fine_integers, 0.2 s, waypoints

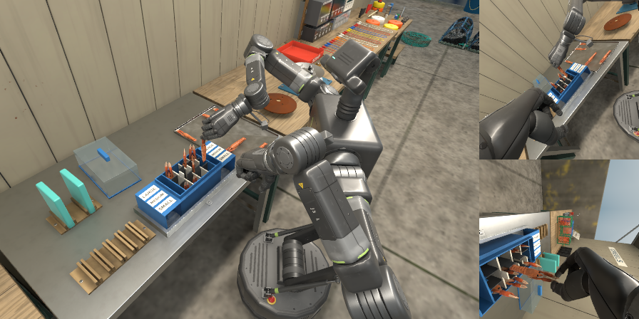R 447 18 1141, 75 -19 -63, 25 97 0, 1, tips 16 35 125, 16 59 125, 6 44 67, -10 42 59, -22 40 54. L 261 304 1236, 0 0 -100, -65 76 0, 9, tips 15 -30 124, 16 -65 126, 6 -43 74, -10 -40 66, -21 -40 59. Base. Camera 300 783 1753, 2 -73 -68, -99 -9 7
44695,1773,114062,2850,22442,-1347,146,1578,3497,12461,1566,5888,12547,615,4398,6683,-1034,4184,5927,-2163,4023,5415,26139,30382,123579,10789,-29470,5,936,1491,-2957,12427,1555,-6459,12580,636,-4327,7432,-971,-3994,6605,-2141,-3953,5908,0,0,0

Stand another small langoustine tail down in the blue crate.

45247,3762,114709,3146,22220,-1451,0,1631,4078,12312,1600,5322,12367,609,4390,6661,-1054,4209,5905,-2124,4017,5408,26114,30316,123585,10792,-29479,-1,944,1480,-2961,12429,1611,-6479,12583,632,-4333,7447,-979,-4059,6555,-2119,-3948,5846,-4,-2,-1
